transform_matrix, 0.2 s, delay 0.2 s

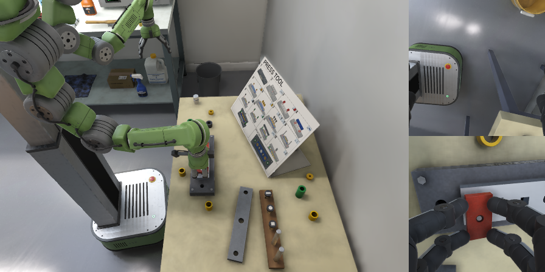R 447 -271 82, 5 13 -99, 20 97 14, 17, tips 18 -15 145, 18 18 146, -18 18 146, -18 -16 145. L 315 428 161, 0 0 -100, 100 8 0, 126, tips 18 74 147, 18 -74 147, -18 -74 147, -18 74 147. Base. Camera 416 -811 927, 6 63 -77, 99 -16 -5
right matrix: -0.979 0.197 0.051 0.447 0.202 0.970 0.135 -0.271 -0.023 0.142 -0.990 0.082; gripper: 0.017; thumb: 0.018 -0.015 0.145; index: 0.018 0.018 0.146; middle: -0.018 0.018 0.146; ring: -0.018 -0.016 0.145
left matrix: -0.080 0.997 0.002 0.315 0.997 0.080 -0.004 0.428 -0.004 0.002 -1.000 0.161; gripper: 0.126; thumb: 0.018 0.074 0.147; index: 0.018 -0.074 0.147; middle: -0.018 -0.074 0.147; ring: -0.018 0.074 0.147
base: 0.000 0.000 0.000

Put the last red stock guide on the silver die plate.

right matrix: -0.979 0.197 0.051 0.447 0.202 0.970 0.135 -0.271 -0.023 0.142 -0.990 0.065; gripper: 0.003; thumb: 0.018 -0.005 0.142; index: 0.018 0.001 0.139; middle: -0.018 0.001 0.139; ring: -0.018 -0.002 0.140
left matrix: -0.080 0.997 0.002 0.315 0.997 0.080 -0.004 0.428 -0.004 0.002 -1.000 0.162
